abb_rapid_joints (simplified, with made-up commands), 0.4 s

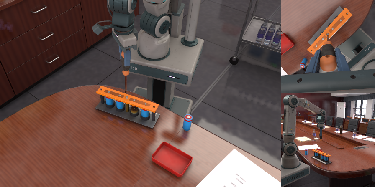R joints 26 -1 26 113 0 68 -134, 432 1 1052, 0 0 -100, -72 -69 1, 31. Torso joints 441. Camera 1170 320 1682, -67 -23 -71, -33 94 0
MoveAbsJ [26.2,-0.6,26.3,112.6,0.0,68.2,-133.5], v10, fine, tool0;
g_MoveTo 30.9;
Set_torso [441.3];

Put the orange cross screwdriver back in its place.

MoveAbsJ [28.0,1.3,22.7,109.6,1.4,69.5,-99.5], v100, fine, tool0;
g_MoveTo 21.5;
